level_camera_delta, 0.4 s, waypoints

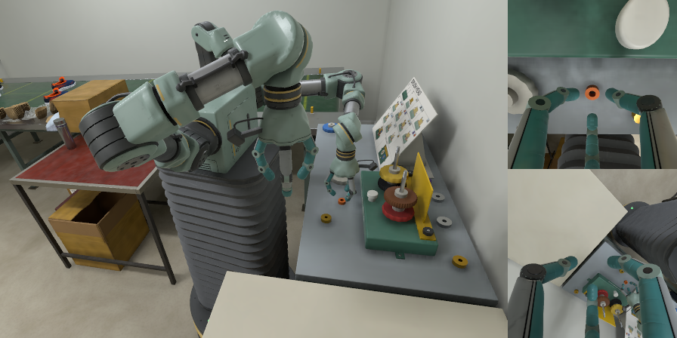R 29 333 475, 0 100 0, 6 0 100, 52, tips 0 -34 146, 30 17 146, -29 17 146. L 249 690 868, 0 100 0, 29 0 -96, 45, tips 0 31 146, 26 -15 147, -26 -15 147. Base. Camera 736, -5 54 84, 100 10 0

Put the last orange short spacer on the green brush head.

R500500500500500500499t500501500i500500500m500500500 L500521499500500500499i500500500m500500500 B500500500
